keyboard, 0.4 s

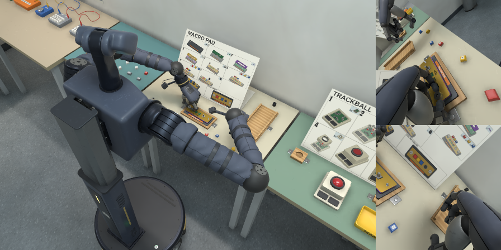R 207 1164 911, 0 100 0, 40 0 92, 32, tips 15 14 108, 16 79 109, 6 43 74, -10 40 66, -21 39 59. L 2 1218 1075, -1 100 1, -74 -1 67, 9, tips 18 -30 107, 18 -63 107, 6 -45 63, -11 -43 56, -22 -42 51. Base. Camera 1236, -1 78 62, 100 1 0

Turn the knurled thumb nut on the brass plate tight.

L> a2 w1 q32 index -1 -1 0 middle 0 1 8 ring 0 1 5 little 0 1 6
